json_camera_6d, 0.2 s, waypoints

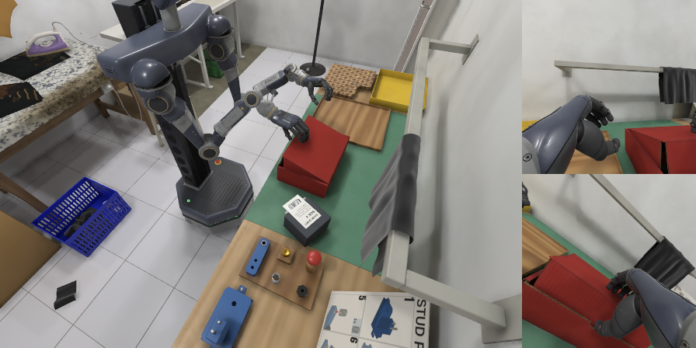R 152 -153 1003, 41 72 56, 78 4 -62, 62, tips 15 9 125, 21 86 125, 4 87 125, -13 82 121, -27 82 110. L 273 -335 1097, 22 96 -15, -74 26 62, 33, tips 15 -23 124, 21 -71 125, 4 -71 125, -13 -72 122, -28 -73 109. Base. Camera 817, -2 -62 -78
{"right": {"position": [0.152, -0.153, 1.003], "rotation": [0.470, -0.697, 0.542, 0.781, 0.041, -0.624], "gripper": 0.062, "thumb": [0.015, 0.009, 0.125], "index": [0.021, 0.086, 0.125], "middle": [0.004, 0.087, 0.125], "ring": [-0.013, 0.082, 0.121], "little": [-0.027, 0.082, 0.110]}, "left": {"position": [0.273, -0.335, 1.097], "rotation": [-0.635, 0.025, -0.772, -0.741, 0.262, 0.618], "gripper": 0.033, "thumb": [0.015, -0.023, 0.124], "index": [0.021, -0.071, 0.125], "middle": [0.004, -0.071, 0.125], "ring": [-0.013, -0.072, 0.122], "little": [-0.028, -0.073, 0.109]}, "base": [0.000, 0.000, 0.000]}

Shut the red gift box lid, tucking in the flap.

{"right": {"position": [0.145, -0.147, 1.019], "rotation": [0.470, -0.695, 0.544, 0.848, 0.185, -0.496], "gripper": 0.061, "thumb": [0.015, 0.009, 0.125], "index": [0.021, 0.084, 0.125], "middle": [0.004, 0.086, 0.125], "ring": [-0.013, 0.081, 0.121], "little": [-0.027, 0.083, 0.110]}, "left": {"position": [0.283, -0.340, 1.095], "rotation": [-0.783, 0.097, -0.615, -0.613, 0.056, 0.788], "gripper": 0.036, "thumb": [0.015, -0.022, 0.124], "index": [0.021, -0.071, 0.125], "middle": [0.004, -0.072, 0.125], "ring": [-0.013, -0.072, 0.122], "little": [-0.028, -0.074, 0.109]}, "base": [0.000, 0.000, 0.000]}
